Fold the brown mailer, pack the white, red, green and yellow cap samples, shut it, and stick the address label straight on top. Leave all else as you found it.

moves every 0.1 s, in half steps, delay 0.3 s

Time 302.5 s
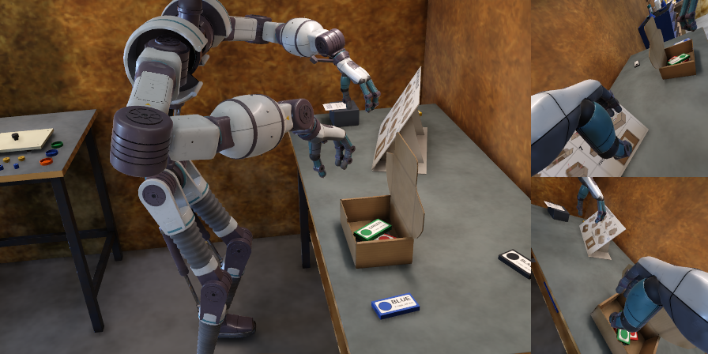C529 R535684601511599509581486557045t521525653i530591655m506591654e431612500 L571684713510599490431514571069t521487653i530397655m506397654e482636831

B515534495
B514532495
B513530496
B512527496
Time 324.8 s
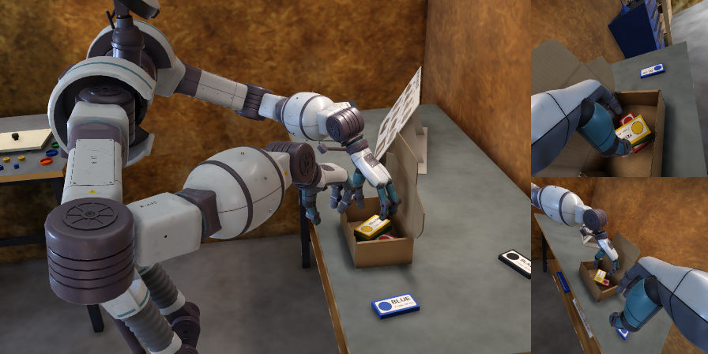C529 R525669520503597522578484560045t521525653i530591655m506591654e433609402 L561709581501600500434501575059t521482653i529402655m506403654e478666694

R615496512521516514500 L472512610504520498500t500493499i500505499m500503500
R613506513520514512500e576510528 L468532607508514498500t500500499i500501500m500500501
R612512511516514509500e580510535 L470544581518512495500t500501500i500499500m500500501
R614518510516514509500e576514537 L474558550526512493500t500502500m500499500
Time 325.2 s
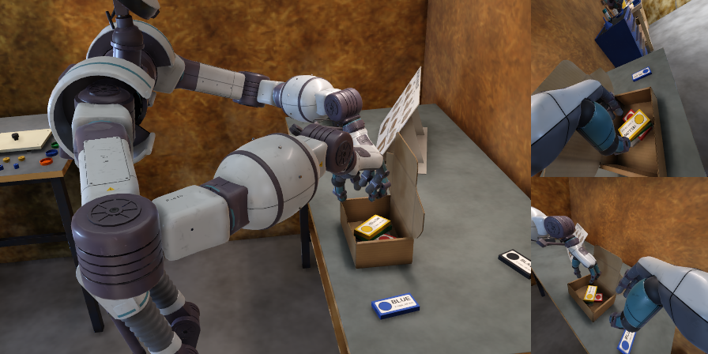C529 R543659522495592539587485547045t521525653i530591655m506591654e444610405 L557700592504600502450500587051t521478653i529407655m506406654e475658704

R613528508516514509500e572524539 L482570521524510494500
R612538506517516511500e572526541 L489582508517506498500
R607552509517516511500e565534542 L495588503
R599560511519518510500e559540543 L501578502504502498500
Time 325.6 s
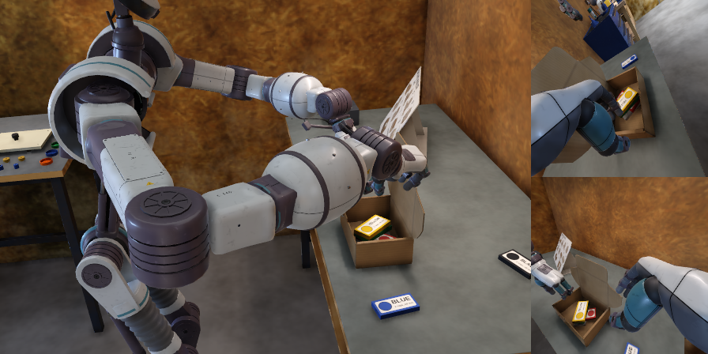C529 R565659525491585551592487537045t521525653i530591655m506591654e460613412 L551708609509599512459493591050t521477653i529407655m506407655e465655713

R583576508520518512500e548548540 L501564502
R568596505520518512500e540558538 L497552499
R548608502520518512500e526566532 L499536498
R534614500520516512500e515570528 L502530499
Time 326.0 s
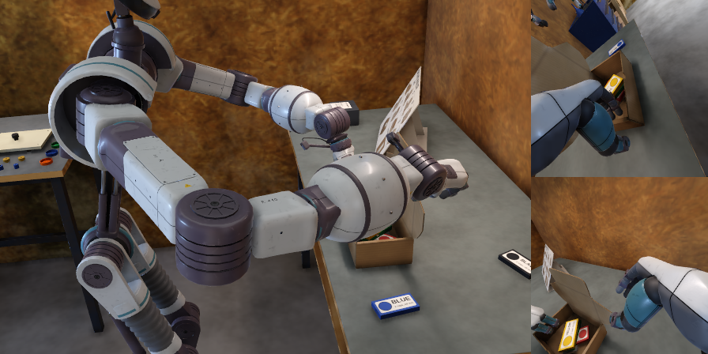C529 R587668527490577563596492526045t521525653i530591655m506591654e474619420 L550724611511598519461486591050t521477653i529407655m506407655e464660711

R522614500519516510500 L501528502
R518610500516514509500 L498528501
R513588500513512507500 L497528504
R512564501508510507500 Li501496501
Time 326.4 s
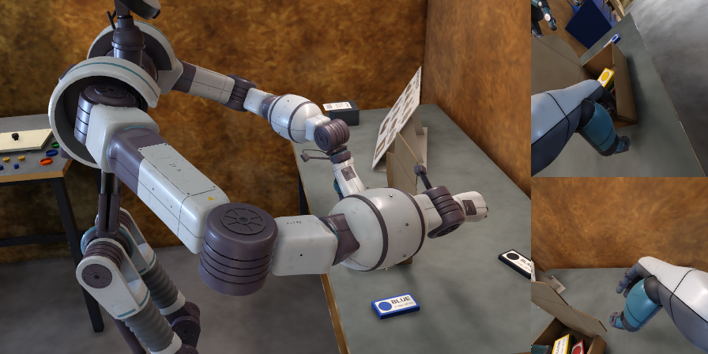C529 R598686528490566574599498515045t521525653i530591655m506591654e480632427 L550733611511597519462486591050t521477653i529407655m506407655e463664709

R508534503 L497526506
Li502494502
Li502493502
Li503492502
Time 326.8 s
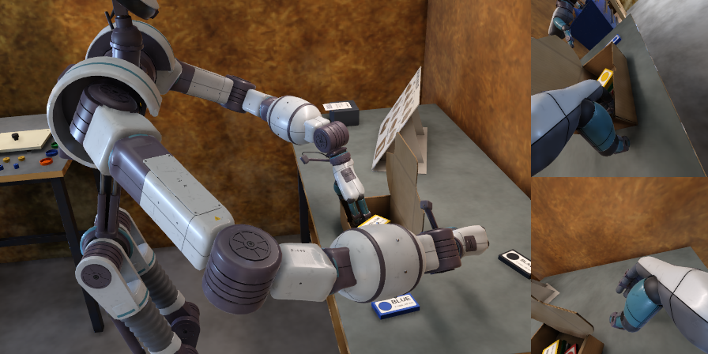C529 R601704528492558581600503507045t521525653i530591655m506591654e481645432 L550734610512598517461489592048t521477653i529411653m506407655e462664709

Li503492502
Li503491502
hold
R505498502 Li503490503
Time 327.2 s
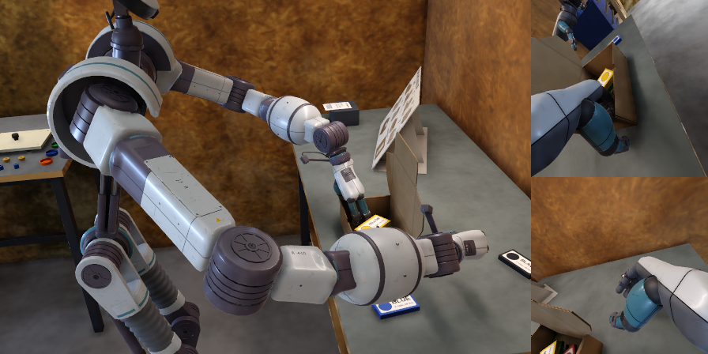C529 R601705529493558581600504506045t521525653i530591655m506591654e481646433 L550733610512598516461490592048t521477653i529410654m506407655e462664710

R505496502
Li503489502
hold
Li503488502
R504500500 Li503488502
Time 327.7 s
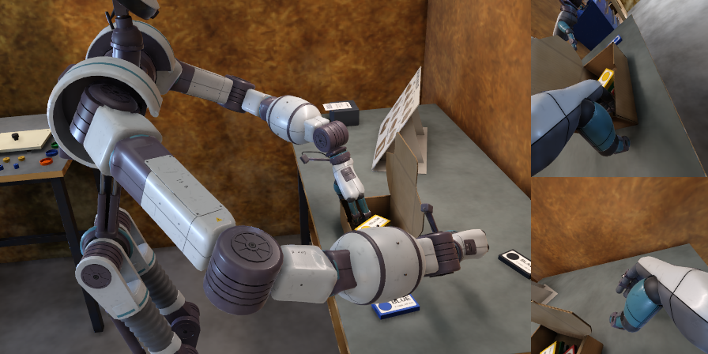C529 R601705529493558581600504506045t521525653i530591655m506591654e481645433 L550733610513598516461490592048t521477653i530410655m506407655e462664710

R503500510 Li503487502
R499500532 L496530502
R495502555e518488513 L496532502i502486501
R493502567e524484515
R484500560e518480509 Li502485501
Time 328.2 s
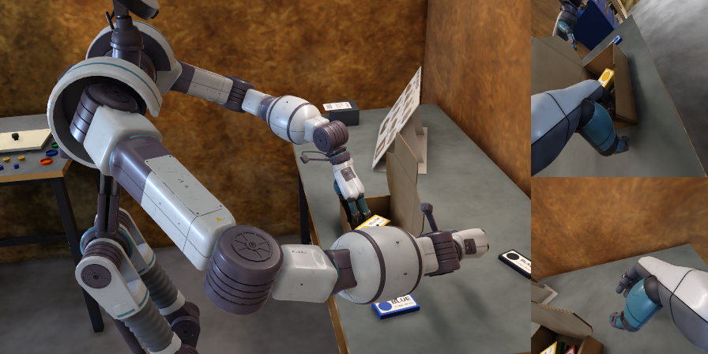C529 R601705530493558581600504506045t521525653i530591655m506591654e481645433 L550733610513598516461490592048t521477653i530409655m506407655e462664710

R463502537501500502500e499478489 Li502484501
R448498516503500501500e482476474
R439500512504500500500t501500500e475478470 Li503484502
R441500525507500501500 Li503483502
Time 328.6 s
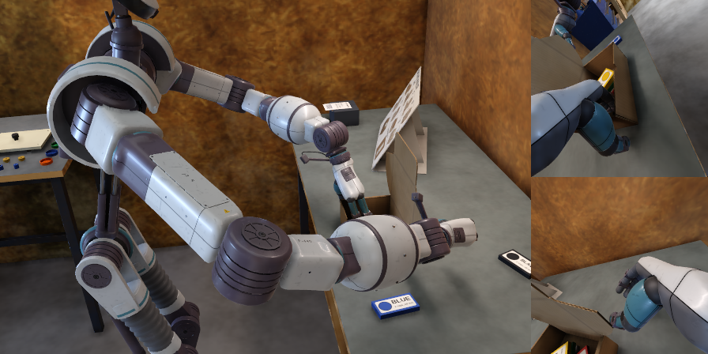C529 R598705542493558581600504506045t521525653i530591655m506591654e485643435 L550733610512598516461490592048t521477653i530409654m506407655e462664710

R452498541508500503500
R463504554510500502500t501501501i500497500m500498500 Li502482502
R478506561510500502500t501502501i500495500m500495500
R488508563510500502500t501501501i500495500
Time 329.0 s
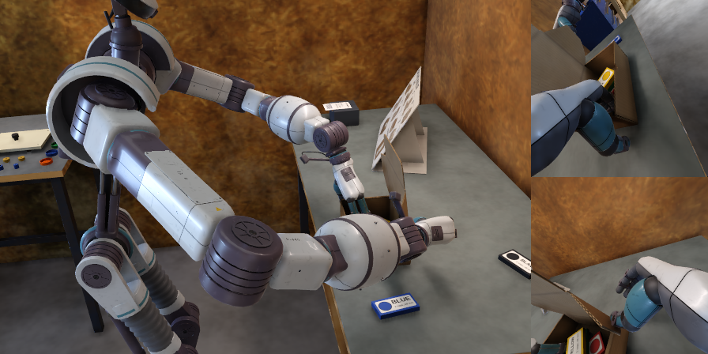C529 R586704545493555583600503506042t520528652i530591655m506591654e481638430 L550733610512598516461490592049t521477653i530409654m506407655e462664710

R497506558507500501500t501501501i500495500m500495500 Li501482501
R501508549505500502500t501502500i500495500m500495500
R507506539504500500500t500502500i500495500m500495500 Li500481501
R509506529t500502500i500495500m500495500
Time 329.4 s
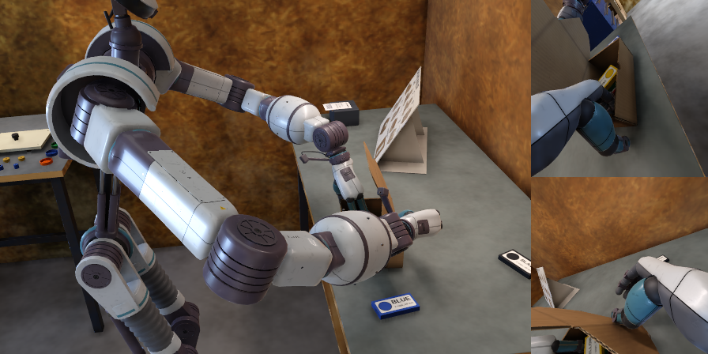C529 R582704557493549587600504506032t521534653i530586655m506586654e483639432 L550733610512598516462490592049t521477653i531408655m506407655e462664710

R508506516i500495500m500495500
Rt499501501i500495500m500495500 L502532504508498503500i500481501
Rt499501501i500495500m500495500
Rt500503500i500495500m500495500
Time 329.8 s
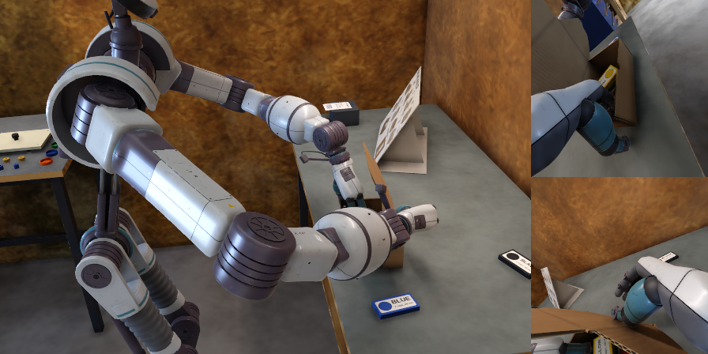C529 R582704563493547588600504507021t522539653i530580655m506580654e487641436 L550733610512598516462490592049t521477653i530408654m506407655e462664710

Rt500504500i500494500m500495500 Li500481501
Rt500505500i500494500m500495500
Ri500494500m500495500
Rt500504500i500494500m500495500 Li500480501
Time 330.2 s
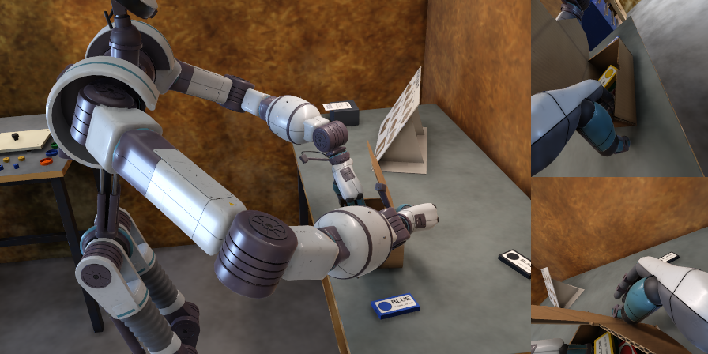C529 R582704564493547588600504507013t522541653i530574655m506574654e487640436 L550733610512598516462490592049t521477653i530408654m506407655e462664710

Rt500504500i500495500m500495500
Rt500504500m500495500
Rt499504500m500497500
Rt500504498i500496498m500499499
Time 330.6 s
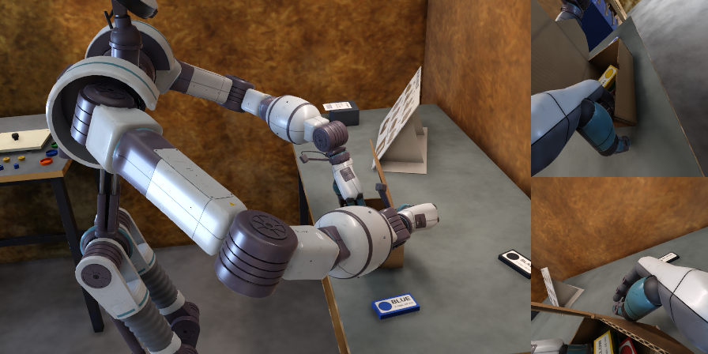C529 R582704564493547588600503507001t522546653i530567655m506568655e487640436 L550733610512598516462490592049t521477653i530408654m506407655e462664710

Rt501514495i500490496m500496498
Rt502518493i499487494m500494497 Li500479501
Rt501510497i499493497m500497499
R506506499t501503499i500496499m500501501
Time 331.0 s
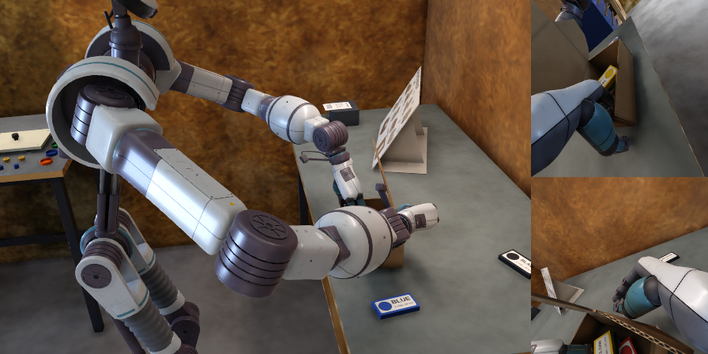C529 R582704564493547588600503506000t521550653i530565655m506564654e487640436 L550733610512598516462490592049t521477653i530408654m506407655e462664710

R520506496t501496500i501504500m500508502
R536506490t500481501i501515502m499517502
R547506486t500476501i501526501m500529502
R549506485t500473501i500528501m501521500 L505528504i500479501
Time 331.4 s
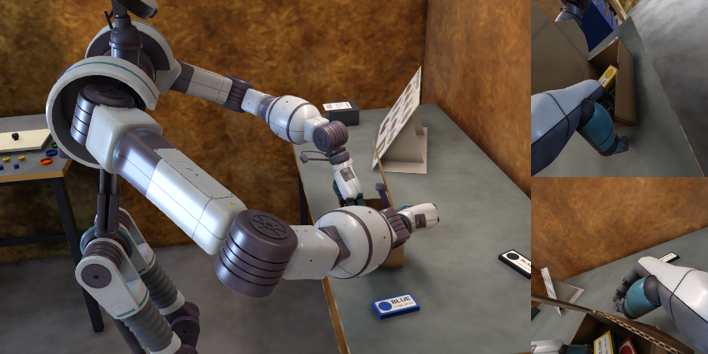C529 R582704564493547588600503506000t521551652i530565655m506563654e487640436 L550733610512598516462490592049t521477653i530407654m506407655e462664710

R544504477t500483500i500517499m501516499 L502504504
R536504465m500507499e489524501 L500474504
R528504438e475520486 L498440501
R518498414t501500500i499500499 L497408499i500507500
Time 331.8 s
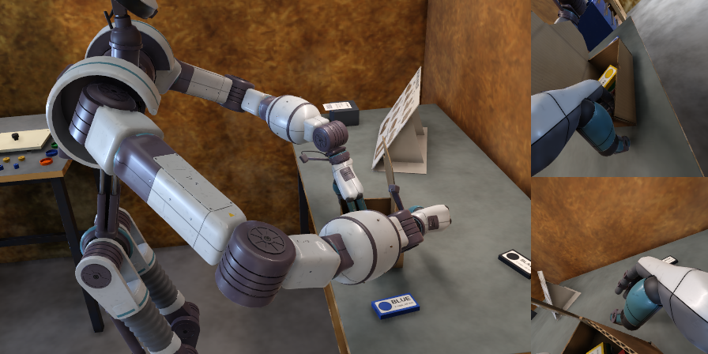C529 R590704561493547588600503507044t521526654i531592656m506589655e486647439 L549733610512598516462490592050t521477653i530406655m506407655e462664710

R504500396497504499500t500501500 L492402497502496499500i500516500
R496502394496506497500t500501500 L490414494498490501500i500517500
R487498398490512494500 L500446491496478502500i500511499
R480498407485516492500e457440439 L511482487494466501500
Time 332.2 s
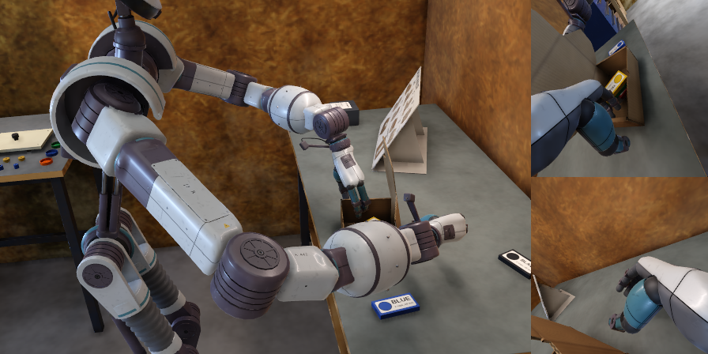C529 R596704548493547588600503506054t521521653i530595655m505595655e482651437 L550720611512598519461487591057t521477653i530392656m506407655e463660712

R480496427485516492500e469426446 L514504484493460499500e505516488
R482498449490512494500e481440465 L514506484493458499500i500501500
R489500474494506497500 L511508483492460497500
R494502489 L513508482492460497500
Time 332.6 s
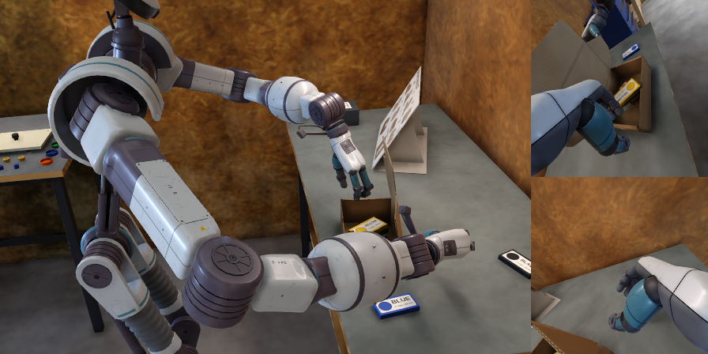C529 R593703528503554584600499497053t521521653i530595654m505595655e472646427 L550710609509598518446490584050t521477653i530406655m506407655e464657712

L514508484492458497500
L514508484492458497500
L514506484494458497500
L511508483494460497500
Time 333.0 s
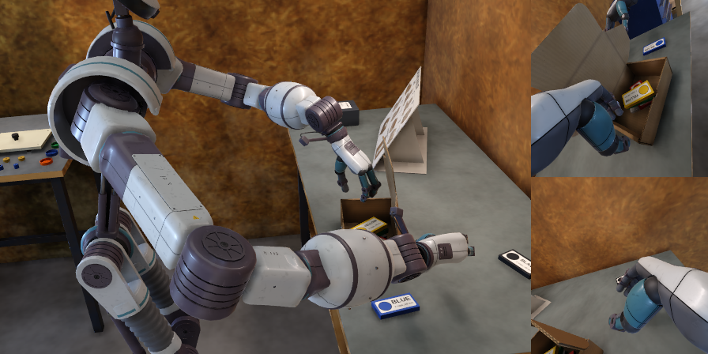C529 R591702523508557582600496493053t521521653i530595654m505595655e470637422 L552711605505599514425495565050t521477653i530407655m506407655e465662709

L511508483494460497500
L512510485493460499500
L513524486495464498500
L513544491496472497500e499532473
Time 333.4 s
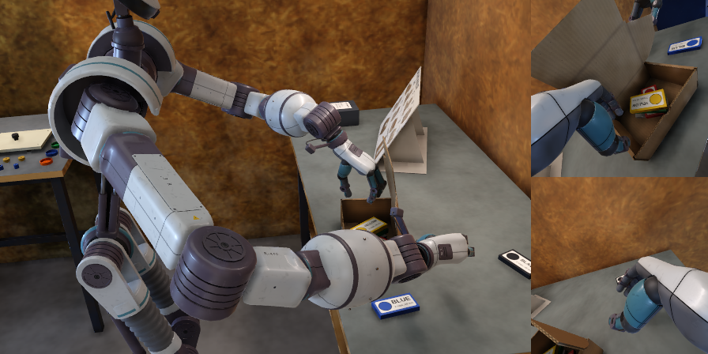C529 R591703523508557582600496493053t521521653i530595654m505595655e470637422 L555711602503599510409499541050t521477653i530407655m506407655e466668704

L508568498499484498500
L506580503
L505578504
L505566504
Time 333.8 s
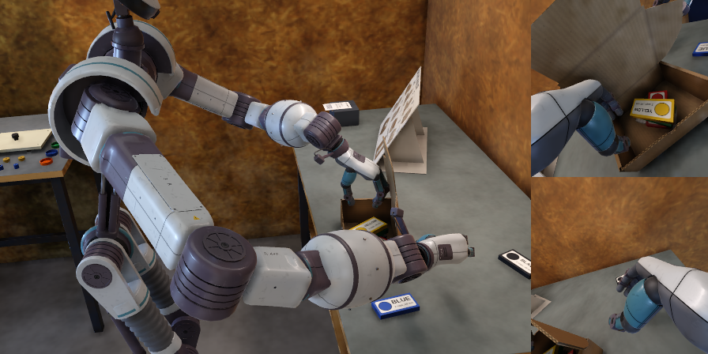C529 R591703523508557582600497493053t521521653i530595654m505595655e470637422 L558717599502600506402501519050t521477653i530407655m506407655e466675697

L504548503
R500502500 L501540502
L500532500
L501530502e495504498
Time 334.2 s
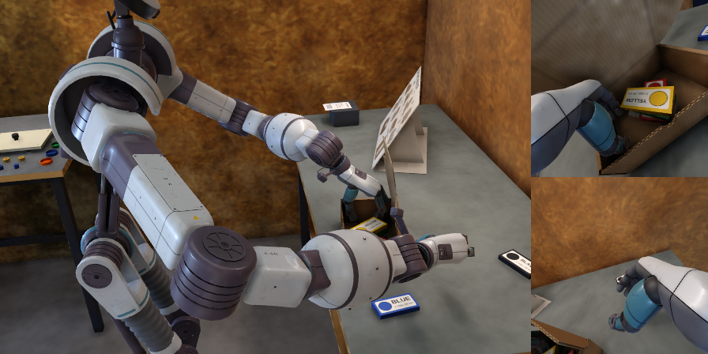C529 R591703523508557582600496493053t521521653i530595654m505595655e470637422 L559731600502600507402501519050t521477653i530407655m506407655e463680695

L499526503e496502500
Lt500500501
hold
L499526503
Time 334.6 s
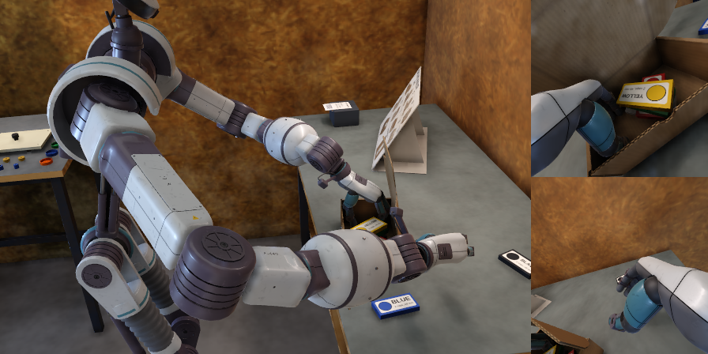C529 R591702523508557582600496493053t521521653i530595654m505595655e470637422 L559734600502600506402501519050t521478653i530408655m506407655e462682694

Lt501500501i501499500
hold
hold
Re496508500
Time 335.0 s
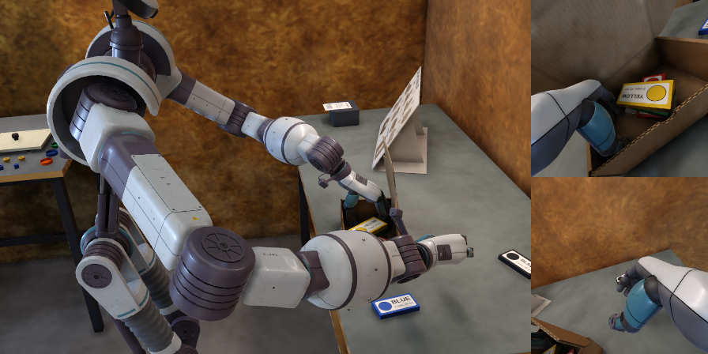C529 R591703523508557582600497493053t521521653i530595654m505595655e470638422 L559734600502600506402501519050t521477653i529407655m506407655e463681694

R505500502e491520500
Re488530502
Re485534501
Re483536502 Lt501501501
Re484538504
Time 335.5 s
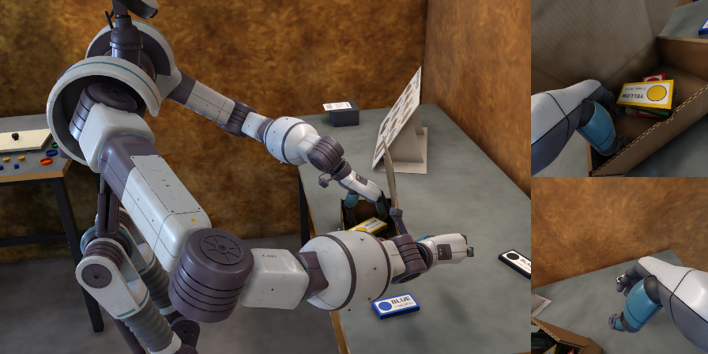C529 R591703523508557582600496493053t521521653i530595654m505595655e469639422 L559734600501600506402500518050t521477653i530407655m506407655e463681694

Re483540507
Re482542509
R504502503e481546510
Re481548512
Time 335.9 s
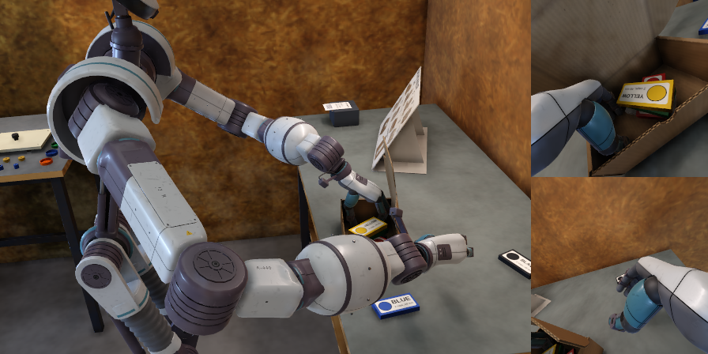C529 R591703523508557582600497493053t521521653i530595654m505595655e466647423 L559734600501600506402500518050t521477653i530407655m506407655e463682694

Re481550515
Re482552517 Lt501502500
Re481554519
R504504503e481556524 Li500499500
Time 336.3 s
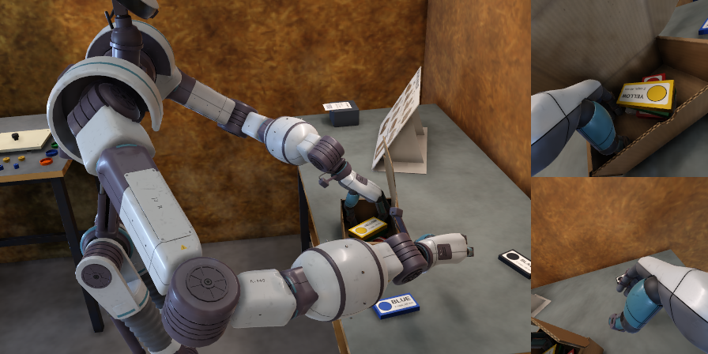C529 R591703523507557582600497493053t521521653i530595654m505595655e463655425 L559734600501600506402500518050t521477654i530407655m506407655e463681694

Re485540519
hold
hold
R503502505
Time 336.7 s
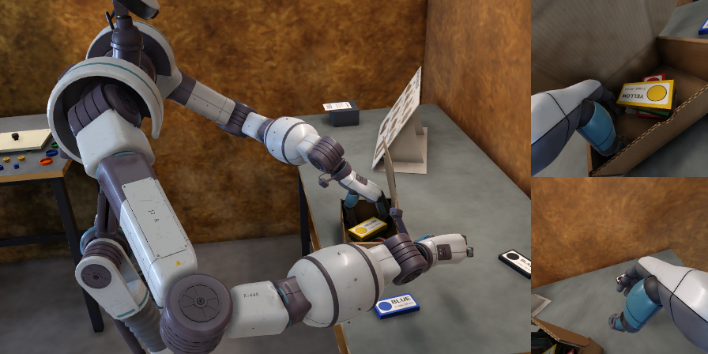C529 R591703523508557582600497493053t521521653i530595654m505595655e459666428 L559734600501600506402500518050t521477653i530407654m506407655e463682694

R498502526500498496500 L498530501
R494502548500498491500 L498532501
R488504563500500487500
R485500562500500487500 L497532504
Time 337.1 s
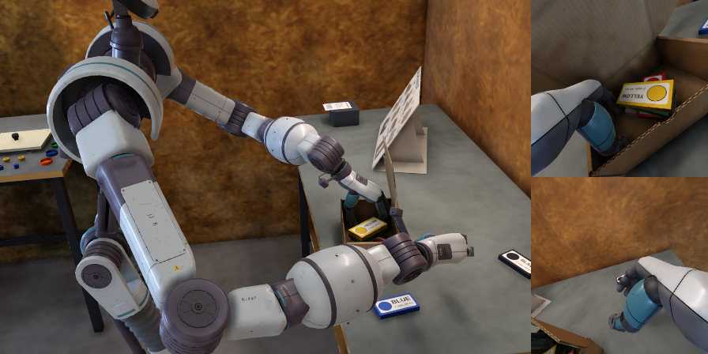C529 R591703523508557582600496493053t521521653i530595654m505595655e458668430 L559734600501600506402500519050t521477653i530407654m506407655e463681694

R469502544500500491500
R451504523 Li500498501
R441510513504500498500
R441510517 L496532502501500497500
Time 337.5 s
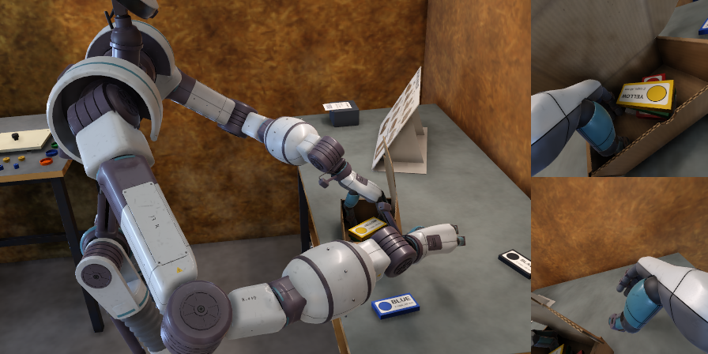C529 R588703533512557581599488494053t521521653i530595654m505595655e458672432 L559734600501600506402500519050t521478653i530407654m506407655e463682694

R448512530507498501500
R456510541507498501500t501499500i500499500m500499500
R469510553507498501500i500498500 Lt502500501
R483508561507498501500t501498501i500499500m500498500 Lt503500501i501497500
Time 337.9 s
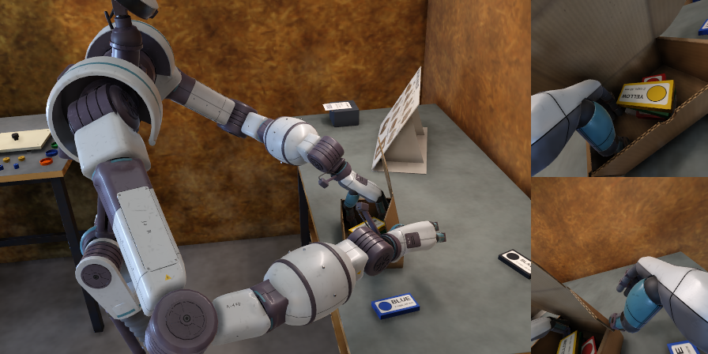C529 R578703537513556582599486493051t521524653i530595654m505595655e450675430 L559734600502600506402500519050t521478653i529408655m506407655e463682694

R500506564509498500500t501501501i500496500m500495500
R515504558509498500500i500496500m500495500 Li501497500
R521504548507500501500t501504500i500496500m500495500
R521502539505500502500t501504500i500496500m500495500
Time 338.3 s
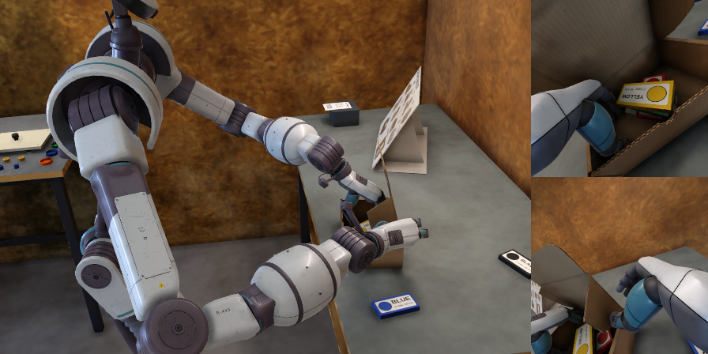C529 R570705546513552585599486494047t520526653i530593654m505593654e446681434 L559734600502600506402500519050t520477653i530407655m506407655e463682694

R515502533t501499500i500496500m500495500 Lt503501501
R513502525503500501500i500496500m500495500
R509504518i500496500m500495500
Ri500496500m500495500
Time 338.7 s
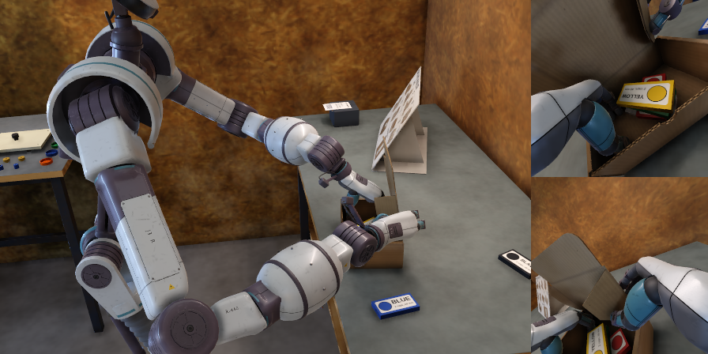C529 R572704556512547587599487494039t520529653i529589654m506587654e449687441 L559734600501600506402500519050t521477653i530407654m506407655e463681694

Ri500496500m500495500 Li500498501
Ri500496500m500495500
Ri500496500m500495500
Ri500496500m500499500 Li500497501
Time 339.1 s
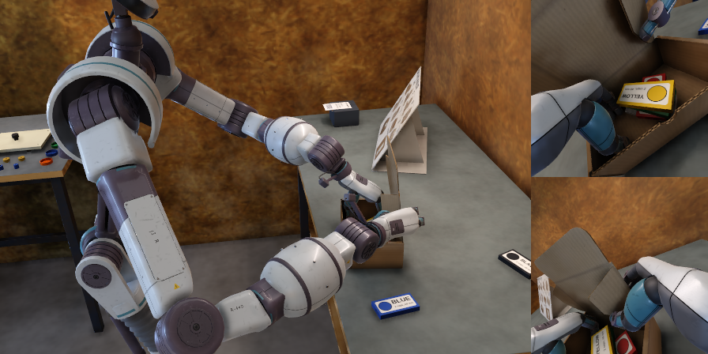C529 R574704560511546588599487494035t520527653i529584654m506581655e451689444 L559734600501600506402500519050t521477653i530407654m506407655e463681694

Ri500496500
Ri500496500 Lt504501500
Rt501503500i501500500m500499499
Rt502515498i500493498m500494498
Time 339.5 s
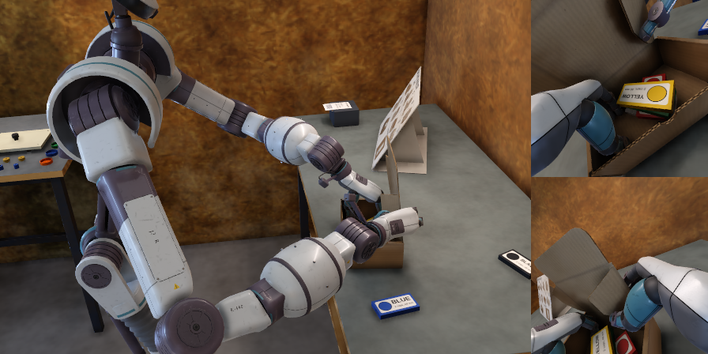C529 R574704559512546588599487494032t520526653i529579654m505577655e451689444 L559734600501600506402500519050t521477654i530407655m506407655e463681694

Rt503528494i500486495m501491497 Li500496500
Rt504534489i499479492m501488495
Rt502525491m501489495
Rt501517494i500483494m500487496 Li500496500
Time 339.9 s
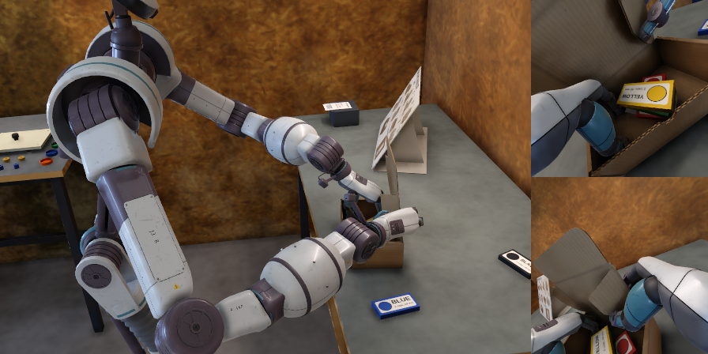C529 R574704560512546588599487494028t521528653i530577654m505577654e451689444 L559734600502600506402501519050t521478653i530408655m506407655e463682694

Rm500488496
Rt502518494i500482494m501487496
R502502499t502522492i498482492m501486494
Rt502523492i498482492m501486494
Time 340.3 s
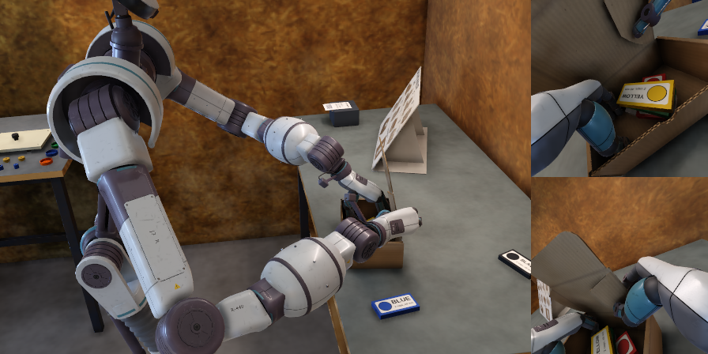C529 R574704560512546588599487494004t522546650i529569652m506571653e451689444 L559734600502600506402500519050t521478653i530407654m506407655e463682694

R500502500500500500500t501518494i499486494m500489495 Lt504500501
Rt501506498i501495498m501496498 Li500496501
R499504498t501500500i501500500m501500500
R494504494500500500500t501499500i501501500m501501500
